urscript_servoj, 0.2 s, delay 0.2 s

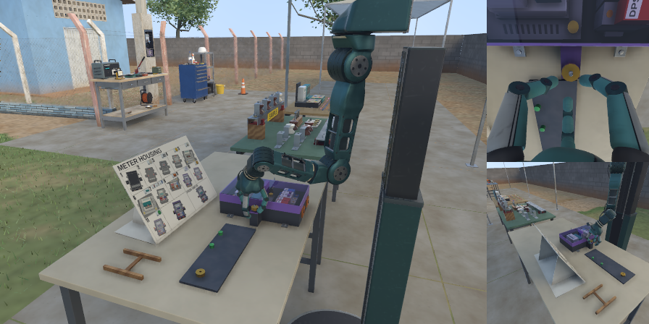R joints -37 -2 114 -42 -94 -125, 363 106 75, 0 -12 -99, -87 49 -6, 40, tips 0 -27 153, 26 15 153, -24 14 152. Torso joints 795. Base. Camera 7 1110 646, 34 -88 -34, -93 -36 0
servoj([-0.6504, -0.0433, 1.9864, -0.7279, -1.6443, -2.1876])
rq_move(186)
set_thumb([0.000, -0.027, 0.153])
set_index([0.026, 0.015, 0.153])
set_middle([-0.024, 0.014, 0.152])
set_torso([0.795])
set_base([0.000, 0.000, 0.0000])

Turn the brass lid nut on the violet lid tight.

servoj([-0.5618, -0.1093, 2.0543, -0.6973, -1.5914, -2.2497])
rq_move(191)
set_thumb([0.000, -0.027, 0.152])
set_index([0.024, 0.014, 0.152])
set_base([0.000, 0.000, 0.0005])
